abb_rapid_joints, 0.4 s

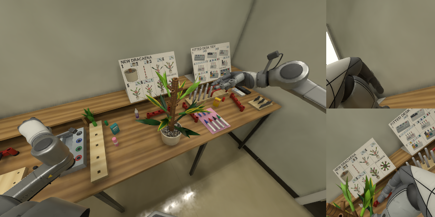R joints 56 62 -47 92 -64 46 -133, 636 -105 415, -27 87 -40, 95 16 -28, 14, tips 15 29 135, 16 72 136, 7 47 80, -11 44 71. L joints -29 50 2 130 -38 -89 97, 352 636 262, 34 65 -68, -15 -68 -72, 14, tips 15 -29 134, 17 -72 135, 7 -47 80, -11 -44 71. Torso joints 748. Base. Camera 134 18 712, 71 16 -69, 22 -98 0
T_ROB_R: MoveAbsJ [55.8,62.0,-46.5,91.8,-64.1,45.8,-132.9], vmax, fine, tool0;
T_ROB_R: g_MoveTo 13.7;
T_ROB_R: Set_thumb [15.0,29.4,134.6];
T_ROB_R: Set_index [16.3,71.9,135.7];
T_ROB_R: Set_middle [6.8,46.8,80.0];
T_ROB_R: Set_ring [-10.6,43.7,70.9];
T_ROB_L: MoveAbsJ [-29.3,49.8,1.5,130.1,-38.3,-88.9,97.4], vmax, fine, tool0;
T_ROB_L: g_MoveTo 14.4;
T_ROB_L: Set_thumb [15.0,-28.8,133.8];
T_ROB_L: Set_index [16.7,-72.2,135.2];
T_ROB_L: Set_middle [6.7,-46.5,80.1];
T_ROB_L: Set_ring [-10.6,-43.7,70.9];
Set_torso [747.9];
Set_base [0.0,0.0,0.0];

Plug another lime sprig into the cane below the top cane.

T_ROB_R: MoveAbsJ [69.9,60.7,-51.5,94.7,-73.8,43.5,-119.6], vmax, fine, tool0;
T_ROB_R: g_MoveTo 13.8;
T_ROB_R: Set_thumb [15.1,29.5,134.6];
T_ROB_R: Set_index [16.2,71.4,135.6];
T_ROB_R: Set_middle [6.6,47.5,79.5];
T_ROB_R: Set_ring [-10.6,44.1,70.4];
T_ROB_L: MoveAbsJ [-29.3,49.7,1.4,129.9,-38.4,-88.8,97.6], vmax, fine, tool0;
T_ROB_L: g_MoveTo 14.1;
T_ROB_L: Set_thumb [15.2,-28.7,133.8];
T_ROB_L: Set_index [17.0,-72.0,135.3];
T_ROB_L: Set_middle [6.6,-46.7,80.3];
T_ROB_L: Set_ring [-10.6,-43.0,70.5];
Set_torso [749.4];
Set_base [-0.1,0.1,0.0];
